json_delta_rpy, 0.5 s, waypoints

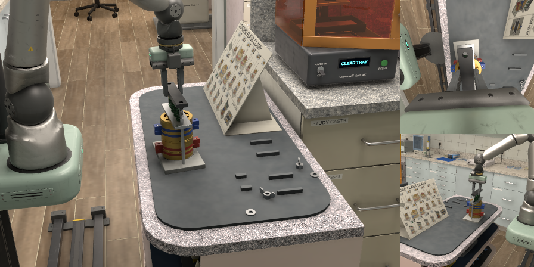R 406 73 202, 0 0 -100, 99 11 0, 29. Base. Camera 283 -1300 741, 13 89 -44, 99 -15 -3

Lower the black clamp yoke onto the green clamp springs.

{"arm": {"position": {"x": -0.2, "y": 0.1, "z": -11.1}, "rotation": {"roll": -0.1, "pitch": 0.0, "yaw": 0.0}, "grip": 0.18}, "base": {"forward": 0.0, "left": -0.1, "turn_left": 0.0}}
